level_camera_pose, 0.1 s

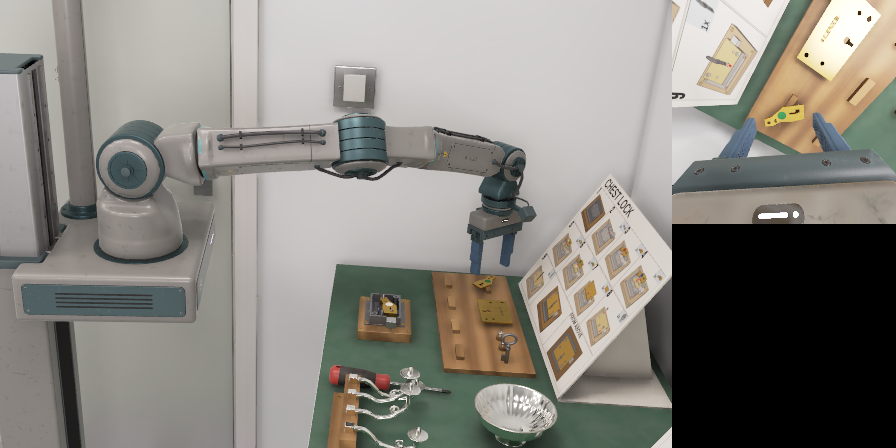R 352 715 1509, 0 100 -1, -83 0 -56, 74. Base. Camera 779, 2 39 92, 100 -4 0
R588679627500600499417500444074 B500500500

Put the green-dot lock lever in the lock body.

R588681627501600499417500445074
